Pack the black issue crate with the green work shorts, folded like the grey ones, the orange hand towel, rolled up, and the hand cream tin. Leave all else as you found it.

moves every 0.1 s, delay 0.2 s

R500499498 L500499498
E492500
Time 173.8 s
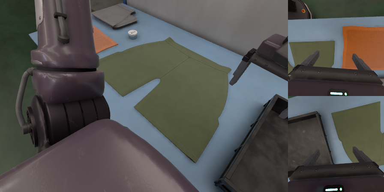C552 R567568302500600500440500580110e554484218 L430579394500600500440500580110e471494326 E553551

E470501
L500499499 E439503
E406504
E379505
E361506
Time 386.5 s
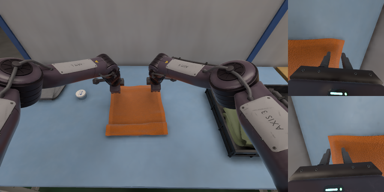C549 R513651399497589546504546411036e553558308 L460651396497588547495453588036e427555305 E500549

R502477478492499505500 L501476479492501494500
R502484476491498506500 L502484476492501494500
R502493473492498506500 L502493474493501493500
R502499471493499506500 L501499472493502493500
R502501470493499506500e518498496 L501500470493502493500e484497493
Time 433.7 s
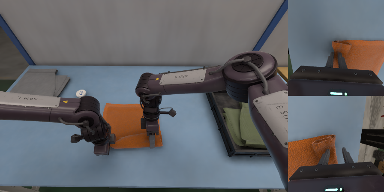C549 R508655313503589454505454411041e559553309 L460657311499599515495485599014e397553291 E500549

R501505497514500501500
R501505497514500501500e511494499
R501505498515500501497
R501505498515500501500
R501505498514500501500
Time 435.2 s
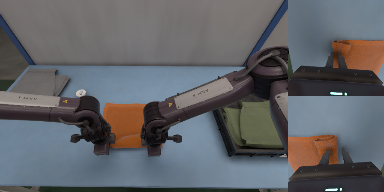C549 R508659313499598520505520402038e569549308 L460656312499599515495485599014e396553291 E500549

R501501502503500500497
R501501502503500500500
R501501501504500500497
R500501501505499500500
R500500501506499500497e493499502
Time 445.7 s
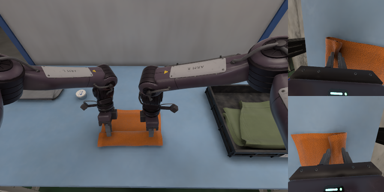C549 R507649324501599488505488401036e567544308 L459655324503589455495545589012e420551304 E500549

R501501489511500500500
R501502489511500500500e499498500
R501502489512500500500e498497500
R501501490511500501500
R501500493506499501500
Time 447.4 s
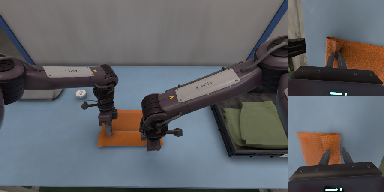C549 R508652315500597523505522403039e569543307 L459655324502589455495545589012e421551304 E500549

R500505498501500500500
R500504499
R501504499 L500499499500501500504
R501504500
R501505499 L501499498500500500507
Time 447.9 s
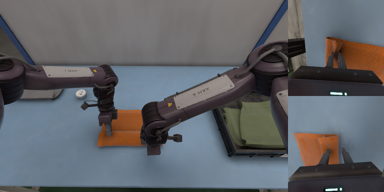C549 R508656314499597526505526404039e568546308 L459655324502590456495544590012e420551304 E500549

R500505499501500500500
R500504499 L500499497500500500510
L500498497
L500497498500500500504
L501496499501500500500
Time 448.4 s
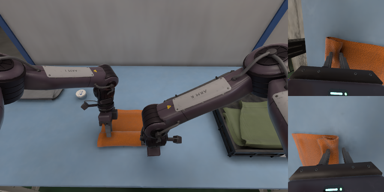C549 R508658315499596527505527404039e567548308 L459655324502590456495544589022e420551304 E500549

L501494500502500500503
L500493500
L500492500502500500500
L501492500
L501493500502500500504
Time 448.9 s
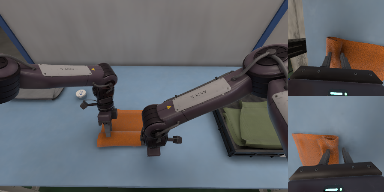C549 R508658315499596527505527404039e567548308 L459653324502590457495543590029e419549304 E500549

L500494498506500501500
L500495497510500501500
L500496496512500500500
L501496496512500500503
L501496496511500501500
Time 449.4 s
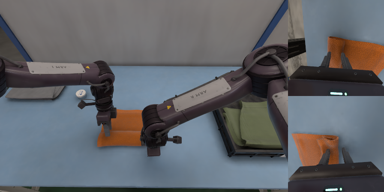C549 R508658315499596527505527404039e567548308 L459650324501594466495534594033e413546301 E500549

L501496496511500501500e488493493
R501501499 L501498493512500500500e488494492
L501501489512500500500
L501502487511500501500
L501502488511500501503
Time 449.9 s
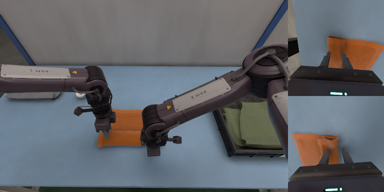C549 R508659315499596527505527404039e567549308 L459648322500599488495512599036e404543296 E500549

L501502488511500500500
L501501488511500500500
L501501488511500501500
L501501489511500501500
L501501493507500500500
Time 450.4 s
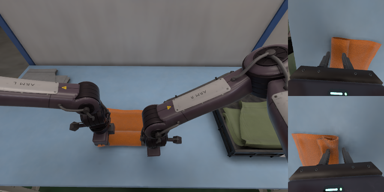C549 R508659315499596527505527404039e568549308 L460650316499600510495490599039e398544292 E500549

hold
hold
hold
hold
L501503499501500500500
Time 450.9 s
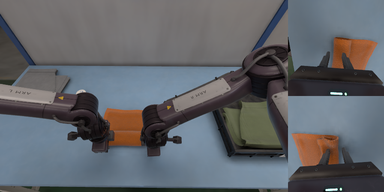C549 R508659315499596527505527404039e568549309 L460650313499598520495480598039e397545291 E500549

R501501499499500501500 L501507500503500500500
L501510500504500500500
L501509500504500500500
L501507499
L501505499501500500500
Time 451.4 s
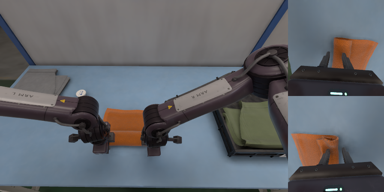C549 R508659315498596527505527404039e568549308 L460653313499597524495476597039e398547292 E500549

L500504500
L500504500
L500504499
R501501499499500500497 L501504499501500500497
L501504499
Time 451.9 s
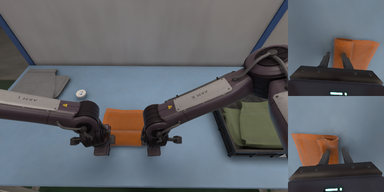C549 R508659315498596527505527404039e568549308 L460657313499597526495474596039e398549292 E500549

L501504499
R501501500501500500500 L500503500502500500497
R501501501503500500497 L500501501504500500500
R501501501504500500500 L501500501504500501497
R501501502504500500497 L501500502504500501500
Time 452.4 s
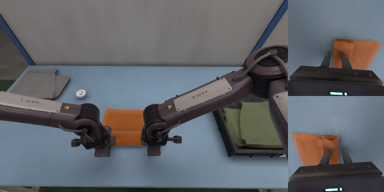C549 R508659315498596527505528404036e568549308 L460659314499596528495472596033e398551293 E500549

R501501502505500500500 L501500502505500500497e497506499
R501501502505500500497e495499501 L500500502505500500500e496509496
R501500502506500500500 L500500502506500500497e497507497
R501500502507500501497 L500499502507500500500
R501501502508501501500 L501499502508500501497e496511497
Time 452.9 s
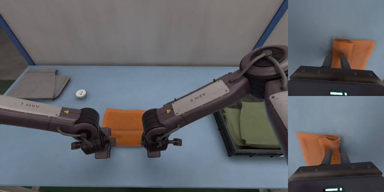C549 R508659316498593536505536407028e566549309 L460659315498593536495464593028e397553292 E500549

R501500502509501500497 L501500502509500501500e495515495
R501500502508500500500 L500500502509500500497
R501501501507500500497 L500499501508500500500
R501500500505500500500 L501499500504500500497
R501500500502500500497
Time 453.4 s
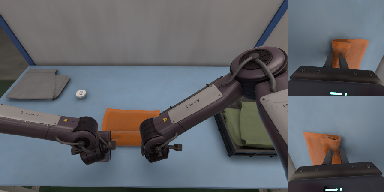C549 R508659318497587549505550413023e562550309 L460659316497586550495450586020e395558290 E500549

L501500500500500500497
R501500499500500500497
R501500499 L501500499500500501497
R501500499500500500497
L501500499500500500500
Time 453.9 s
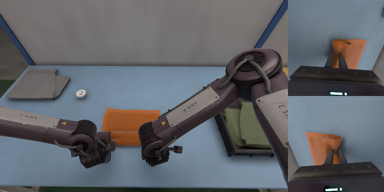C549 R508659318497585553505553416017e561551309 L460659317497585553495447584016e395558290 E500549

R501501500500500500497
hold
R502500499
hold
hold
R501500499499500500500 L501499499499500500500
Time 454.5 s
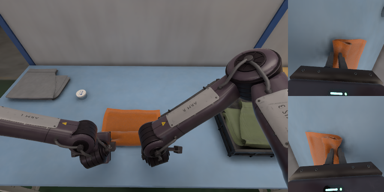C549 R508659318497584554505554416014e561552309 L460659317497584554495446584015e395559290 E500549

R502499499496500500500 L501498499497500500500
R502497498494501500500 L501497498494500500500
R502495496493501500500 L501496496493500500500
R501495496493500500497 L501495496493500499500
R501494496493500500500 L501494495493500500500
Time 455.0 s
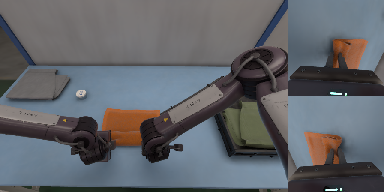C549 R508658318497588548504548413013e563550309 L460658316497587548495452587015e395558290 E500549

R501494496493500499500 L501494496493500500500
R501494496493500499500 L501495496493500500500
R501495496492500500500e506494499 L500495495493500500497
R501495494491500500497e508492498 L501494493491500500500
R501494492490500500500 L501493491489500500500
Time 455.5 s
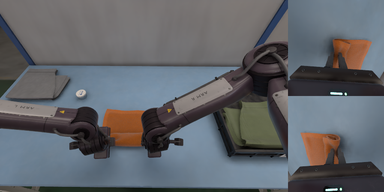C549 R508655316498593536505536407011e567547308 L460655314498593536495464593015e395555289 E500549

R501494490489500500500 L501494490488500500500
R501494490488500499500 L501495490488500499500
R500494491488500499500 L501494491489500499500
R500495491488500500500 L501494490489500500500
R501495491488500500500 L501494490488500500500
